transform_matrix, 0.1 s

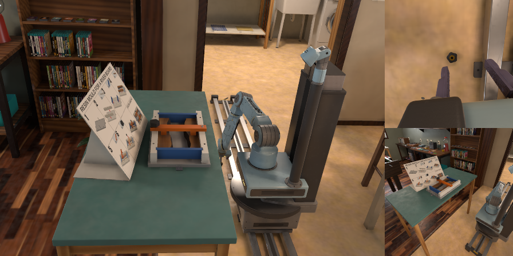R 226 -455 139, 7 -43 -90, -99 -15 -1, 62. Base. Camera 603 1589 1555, -8 -87 -49, -100 6 5
matrix: 0.136 -0.988 0.072 0.226 -0.890 -0.154 -0.429 -0.455 0.435 -0.006 -0.900 0.139; gripper: 0.062
base: 0.000 0.000 0.000

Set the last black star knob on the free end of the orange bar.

matrix: -0.067 -0.997 -0.030 0.250 -0.886 0.074 -0.457 -0.449 0.458 -0.004 -0.889 0.121
